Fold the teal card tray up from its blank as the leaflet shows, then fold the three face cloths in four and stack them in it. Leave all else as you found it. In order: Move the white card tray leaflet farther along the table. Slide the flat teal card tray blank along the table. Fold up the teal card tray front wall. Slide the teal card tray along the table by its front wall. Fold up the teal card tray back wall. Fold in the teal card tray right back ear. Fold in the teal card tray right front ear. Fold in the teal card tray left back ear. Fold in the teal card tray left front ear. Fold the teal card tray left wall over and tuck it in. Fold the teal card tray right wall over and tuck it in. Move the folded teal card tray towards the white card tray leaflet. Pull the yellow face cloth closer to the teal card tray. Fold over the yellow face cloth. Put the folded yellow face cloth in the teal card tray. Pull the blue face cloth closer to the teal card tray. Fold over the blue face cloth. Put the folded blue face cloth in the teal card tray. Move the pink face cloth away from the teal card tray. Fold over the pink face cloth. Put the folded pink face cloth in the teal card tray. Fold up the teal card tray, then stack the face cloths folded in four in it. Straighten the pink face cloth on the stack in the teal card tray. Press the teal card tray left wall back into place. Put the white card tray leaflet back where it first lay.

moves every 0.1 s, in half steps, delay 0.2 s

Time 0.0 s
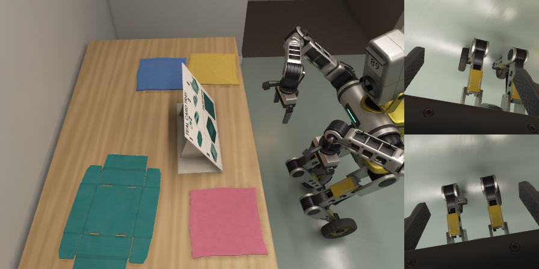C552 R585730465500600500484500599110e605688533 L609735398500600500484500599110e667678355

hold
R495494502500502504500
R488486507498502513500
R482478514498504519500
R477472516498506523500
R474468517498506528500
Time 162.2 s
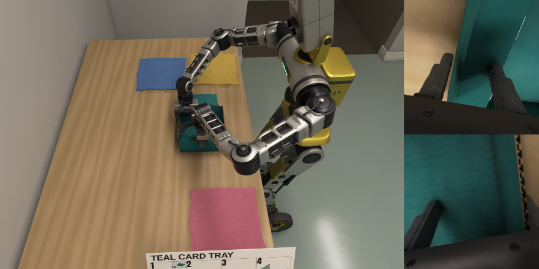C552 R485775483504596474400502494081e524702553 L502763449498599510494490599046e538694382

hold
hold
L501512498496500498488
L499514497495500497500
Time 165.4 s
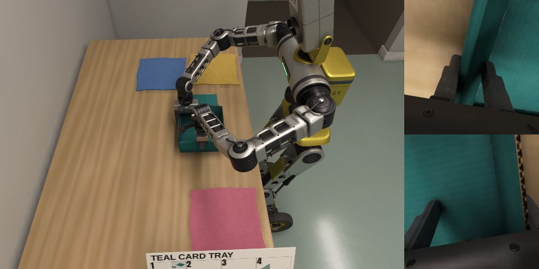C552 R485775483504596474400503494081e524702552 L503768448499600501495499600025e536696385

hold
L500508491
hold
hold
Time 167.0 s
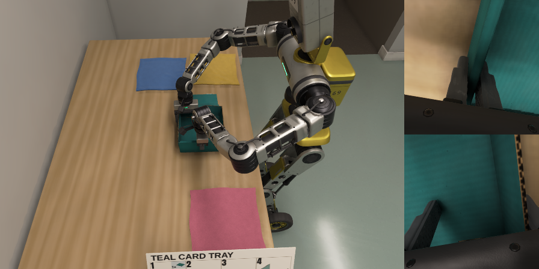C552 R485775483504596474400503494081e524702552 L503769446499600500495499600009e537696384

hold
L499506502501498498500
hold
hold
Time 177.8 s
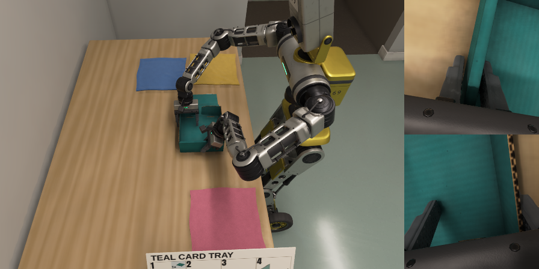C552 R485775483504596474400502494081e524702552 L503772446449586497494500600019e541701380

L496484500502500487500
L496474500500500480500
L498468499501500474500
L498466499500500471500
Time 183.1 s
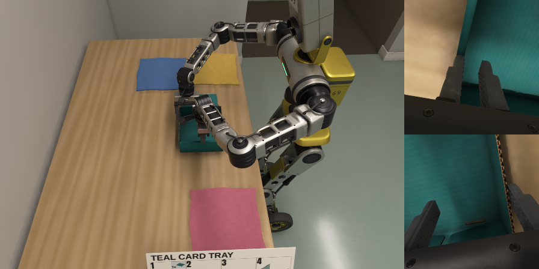C552 R486761484500597475400500499084e524695558 L504758450500600499495501600019e535690386

R507476528507526499500 L498490514502526505500
R506490529506528496500 L498502514502530505500
R509498528504528495500 L498504513502532505500
R509502528504528497500 L498504513502532505500
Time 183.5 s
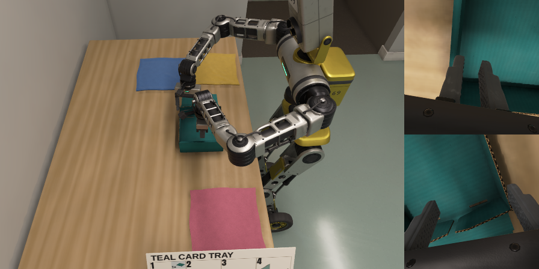C552 R487753489497598480402500519084e525690562 L503753453498600501510499600019e534688387

R508502530504528497500 L498504513503532504500
R510502531504528495500 L498504513503532504500
R510502531504528495500 L497502512502530505500
R510502531504528495500 L497502512502530505500e497496505
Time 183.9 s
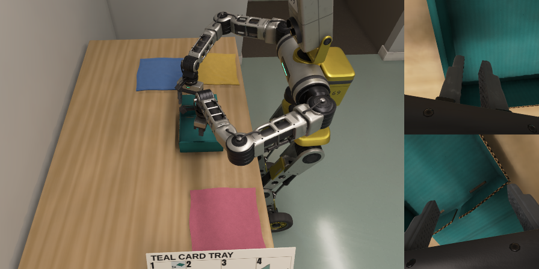C552 R488753496495599484408502540084e528689567 L503753455495600504534498594019e534689387

R509502533504528497500 L498504513502532505500e497496505
R511502534502528496500 L498504513502532505500e498500504
R511502534503528495500 L498504513502530505500e499502502
R509502533504528495500 L498504513503530504500e499500502
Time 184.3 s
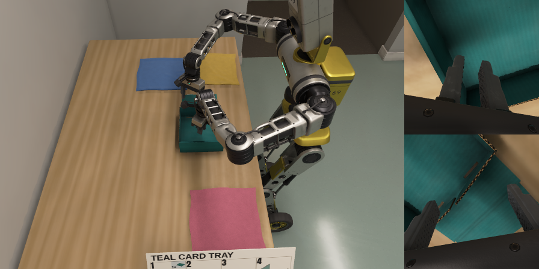C552 R490753503495599488419503559084e531689572 L502754458492599507556499583019e533688388

R510502531504528495500 L498506514505530504500
R510502531504528497500 L498506514505530504500
R509502533504528497500 L499508515506532505500
R509504533503528495500 L499510515507530503500
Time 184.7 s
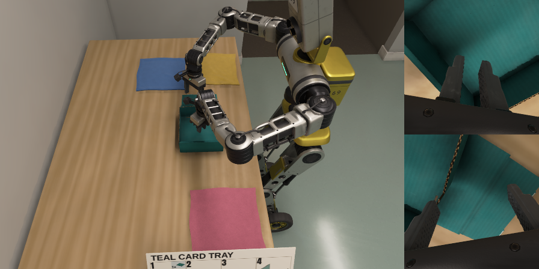C552 R493754511496600491434504575084e534688576 L502755461491599511574499568019e533689389

R510508531500528496500 L499512515507530503500
R510516531500530496500e517500519 L499516517507530503500
R510524531500530496500e515498516 L499518517507530503500
R508532530500528496500e514504513 L499522515507530503500
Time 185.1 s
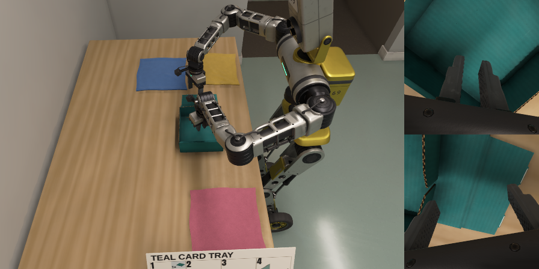C552 R494755518497600493453505588084e537688580 L502757465491598519588499548019e534692389

R508540530500528496500e517514515 L499526515507530503500
R510546531498528495500 L499530517507530503500
R508548530497528496500 L499534517509530504500
R507546528499524497500 L500542513510526502500
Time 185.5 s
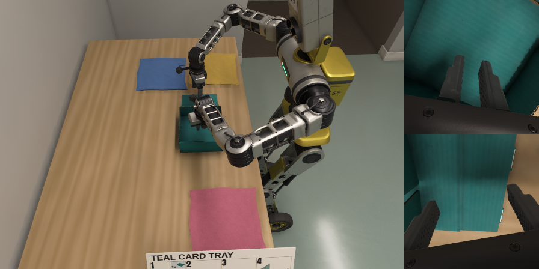C552 R496763525499600493474506596084e541691584 L501762468494596526597499526019e534696390

R507538523499520497500 L501546512508520502500
R503528517499514497500 L500540509506512501500
R502518510501510498500 L501530507506508501500
R500508504
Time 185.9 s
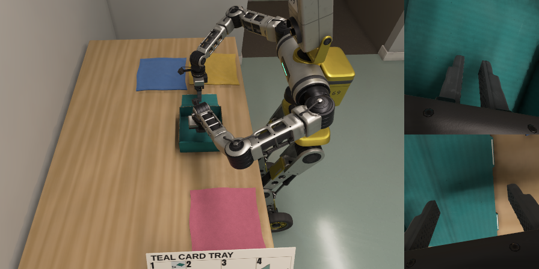C552 R498772530501600492491508599084e543694585 L501772471498594533600500508019e535702391

L500504500
R502502501
hold
R500500500
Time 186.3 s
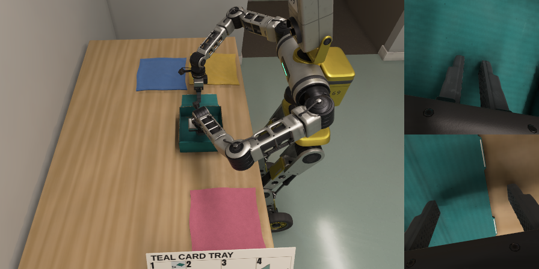C552 R498774531501600492495508600084e544694585 L501774472498594535600500506019e535703392

hold
R500498500
R502496501 L500498500
R502496501
hold
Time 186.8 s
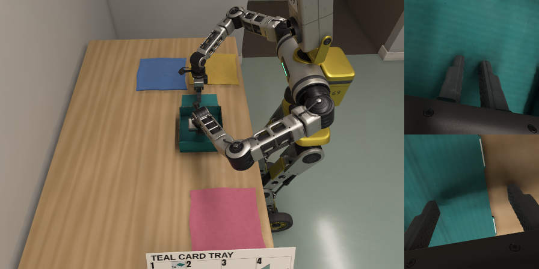C552 R498773531501600493494508600084e544694585 L501774472498594535600500506019e535703392

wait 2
L502506501
L502512501
L500514500
L500518500
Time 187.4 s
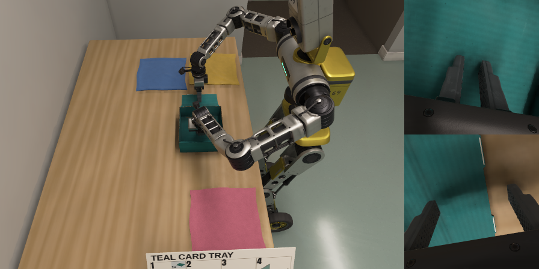C552 R498773532501600493494508600084e544694586 L501775472498594535600500506019e535704392

L500522500
L500524500
hold
L500526500
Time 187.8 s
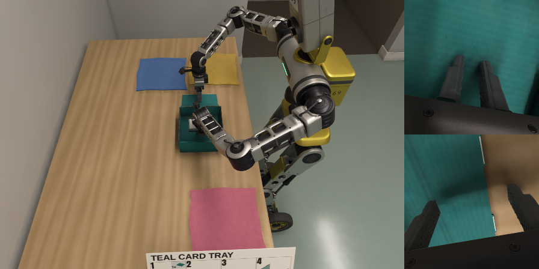C552 R498773531501600493494507600084e544694586 L501775472498594535600500506019e536704392

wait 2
R498506499500500500470
R499512497
R499516497
R497514496
R497510496
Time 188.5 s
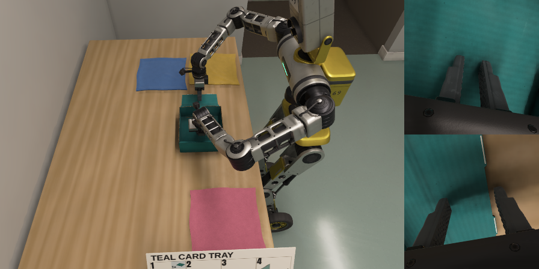C552 R499775531500600493494507600054e544695585 L501775472498594535600500506019e536704392

R496508498
R497506496
R499506493
R498504490498500499500
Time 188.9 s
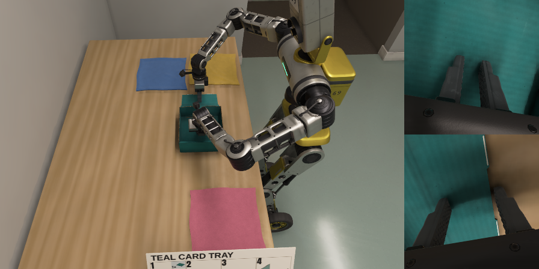C552 R499776530500600493495507600055e543695584 L501775472498594535600500506019e536704392

R499504488
R498504490
hold
hold
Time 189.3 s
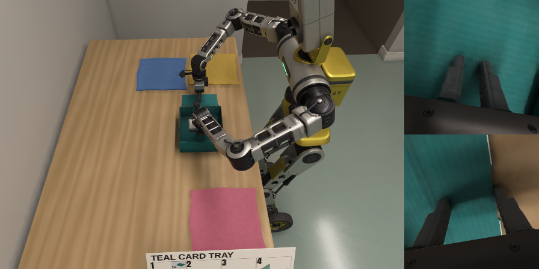C552 R499776529500600494495506600055e542696584 L501775472498594535600500506019e536704392

R499500493
R498496495
R499490493
R499488493
R499486493
R498486490
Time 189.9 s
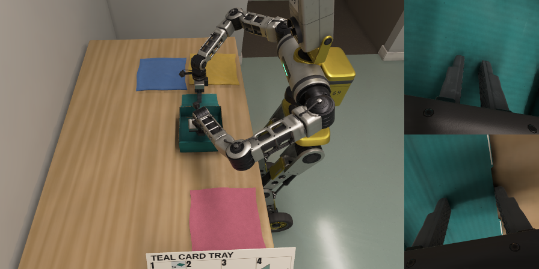C552 R499775529500600493495507600056e543695584 L501775472498594535600500506019e536704392

R498484490
R499482488
R498480486
R499480484
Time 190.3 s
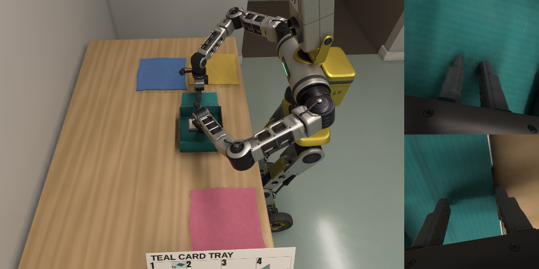C552 R499771529500600494495506600056e543694585 L501775472498594535600500506019e536704392

R498482481e495490497
R499484479e493488497
R499484475
R499484473
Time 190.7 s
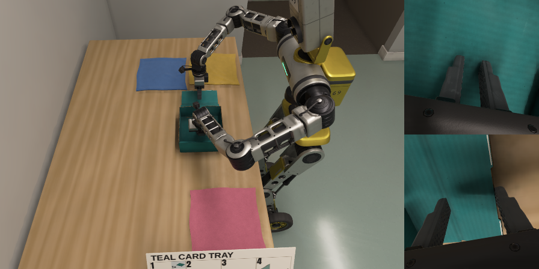C552 R499767527501600494495506600056e542692584 L501775472498594535600500506019e536704392

R500484471
R498486471
R499488469
R500490467
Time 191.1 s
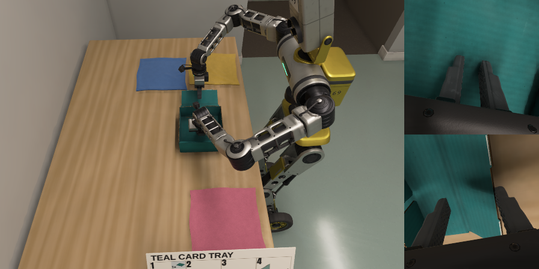C552 R499763524500600494495506600056e540690583 L501775472498594535600500506019e536704392

R500494467
R500498467
R499502469
R500504471
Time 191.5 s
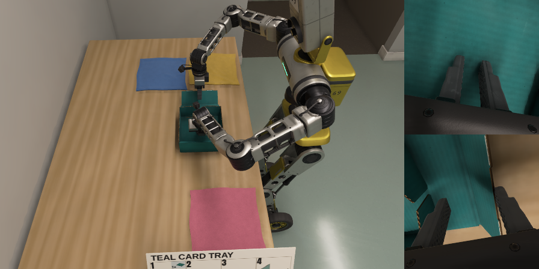C552 R499759518500600494495506600056e537690580 L501775472498594535600500506019e536704392

R500508480
R500510491
hold
hold
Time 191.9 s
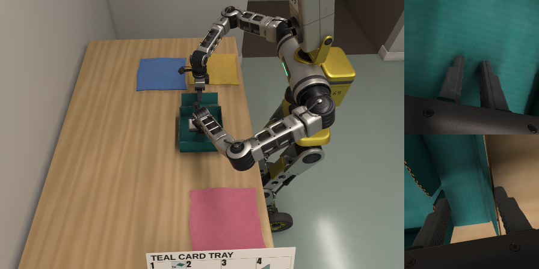C552 R499758514500600494495506600055e536690578 L501775472498594535600500506019e536704392

R499504511494500499500
R499500526490500498500
R497498539483500499500
R495496548477500498500
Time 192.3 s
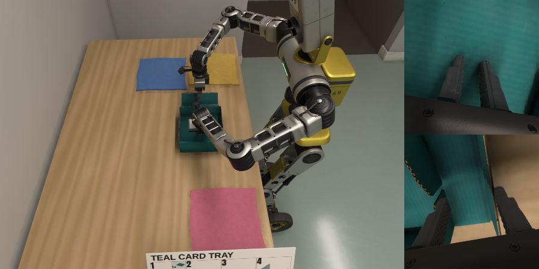C552 R499758516500600491495509600054e538690581 L501775472498594535600500506019e536704392

R495498553474500499500
R495502553476500500500
R495508553476500500500
R497514554477500498500
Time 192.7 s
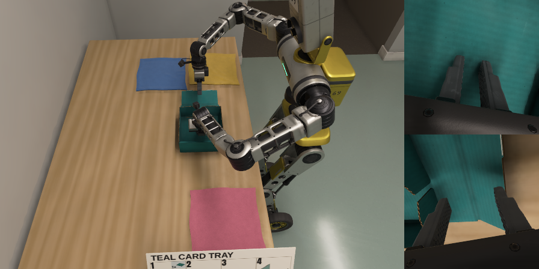C552 R499757526501597475495525597054e550690591 L501775472498594535600500506019e536704392

R496514547481500498500
R495514533487500498500
R497508516493500501500
hold
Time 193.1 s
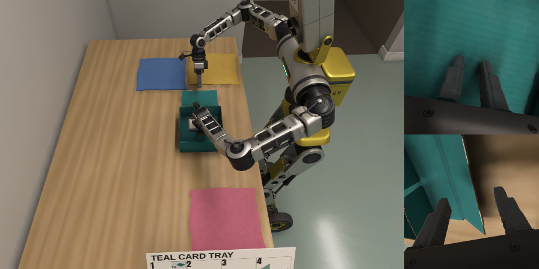C552 R498759537502592460495540591054e557690595 L501775472498594535600500506019e536704392

hold
hold
hold
hold
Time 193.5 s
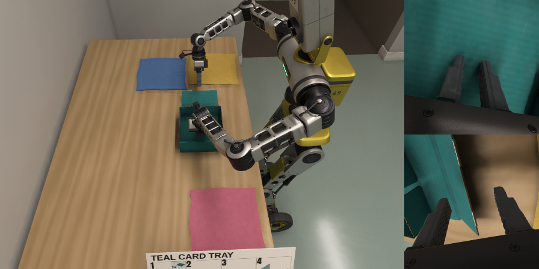C552 R498759538502591458495542591054e557690596 L501775472498594535600500506019e536704392

R496506500
hold
hold
hold
R497514501501500498460
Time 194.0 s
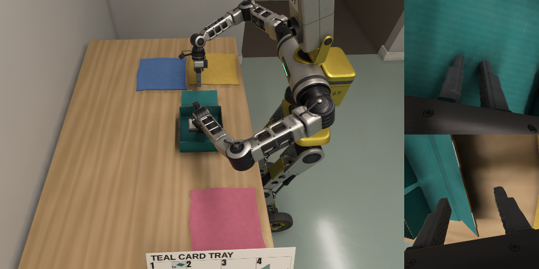C552 R498760538502591458495542591054e557691595 L501775472498594535600500506019e536704392

R498526499501500498460
R499536497498500499460e492508494
R497544496498500499484e490508493
R498548490500500500500
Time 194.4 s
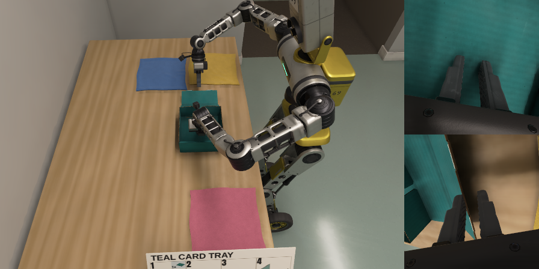C552 R498765538503591458495542591004e556692595 L501775472498594535600500506019e536704392

R497544483
R498528471
R500514462
R499506464
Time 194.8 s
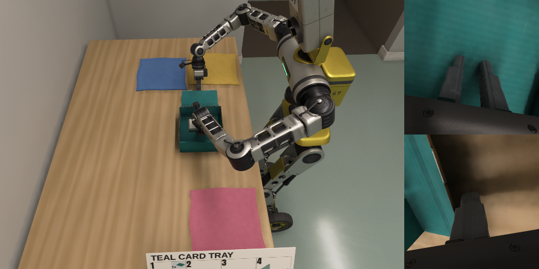C552 R498773534502591458495542591000e553695592 L501775472498594535600500506019e536704392

R500504467
R500508462
R502512459
R498508466
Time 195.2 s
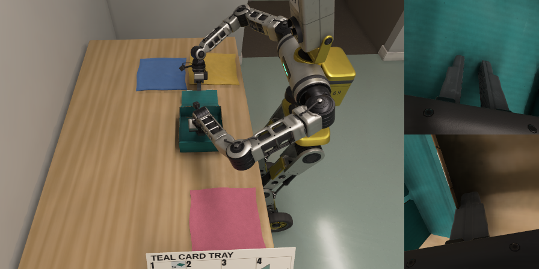C552 R499773528502591458495542590000e551696591 L501775472498594535600500506019e536704392

R498498477
R498494481
R498488486
R499484488
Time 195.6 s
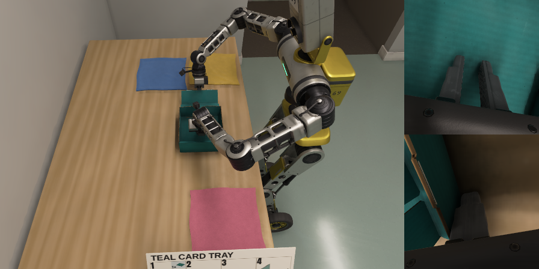C552 R499773522502591458495542591000e549697589 L501775472498594535600500506019e536704392

R499480488498500499500
R500480487496500500500
R498480486494500499500
R499480484494500499500
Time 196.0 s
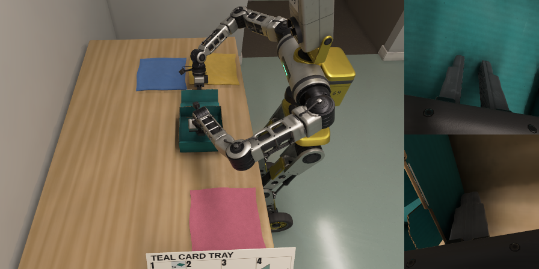C552 R499769520502591458495542590000e549696589 L501775472498594535600500506019e536704392

R499480484494498499500
R498482481494498499500
R499484479492500498500
R499484479492500498500
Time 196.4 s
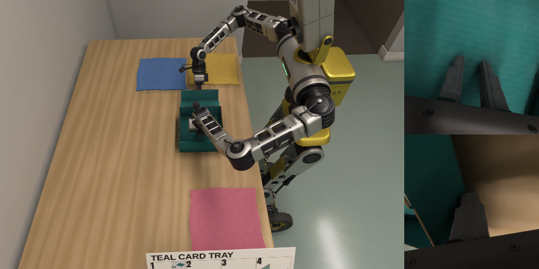C552 R499764518503589455495545589000e549695589 L501775472498594535600500506019e536704392

R499486479492500498500e496496498
R498490481491500500500e496494498
R499492484493500501500
R500496487494500499500
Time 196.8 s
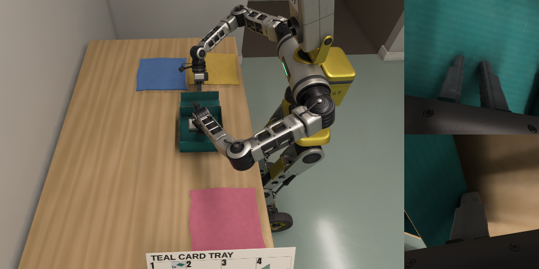C552 R499760514503586450495550586000e548694589 L501775472498594535600500506019e536704392

R498498490
hold
hold
hold
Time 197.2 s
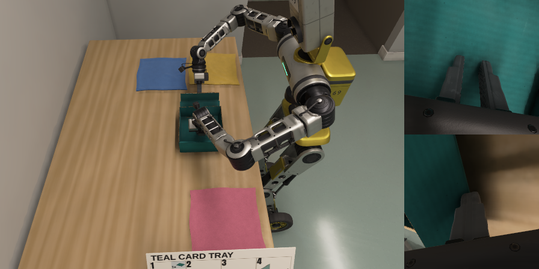C552 R499759512503585448496552585000e548694589 L501775472498594535600500506019e536704392

R498504495496500498540
R498504490494500499540
R498506486489500499540
R498506481487500498525
R499504478486500498500
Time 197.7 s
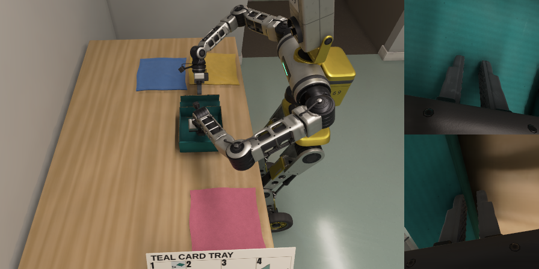C552 R499759511503583445496555583040e548695589 L501775472498594535600500506019e536704392

R499502473487500500500
R500502467489500499500
R500500462492500498500
R498500462500500500500
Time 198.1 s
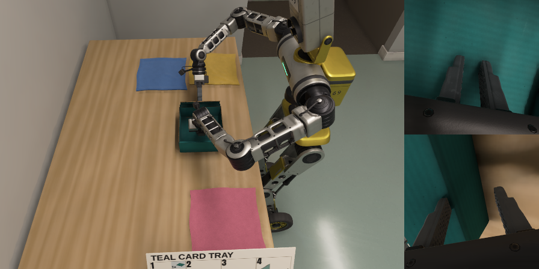C552 R500759506503577437496563577054e548697588 L501775472498594535600500506019e536704392

R498500462506500501500
R500502462507498499500
R499504473507498499500
hold
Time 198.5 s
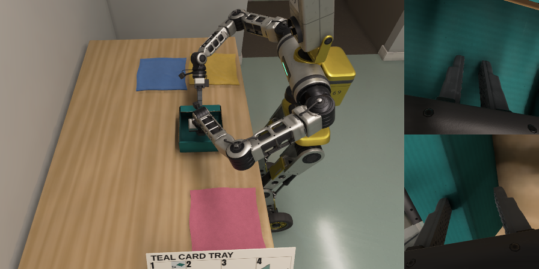C552 R500759498503578437496563577054e544698584 L501775472498594535600500506019e536704392

R499504497
hold
hold
R498506499504500500491
R498508499509500500500
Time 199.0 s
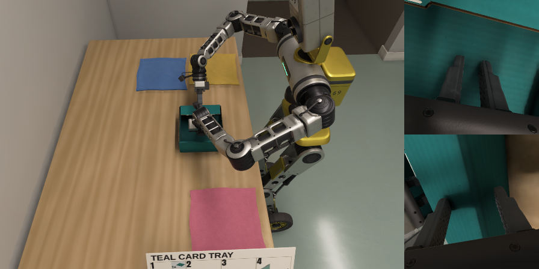C552 R500759495503579439496562579055e543698583 L501775472498594535600500506019e536704392

R498510499516500499500
R499514502521500499500
R498514504522500499500e477484483
R498514504524500500500
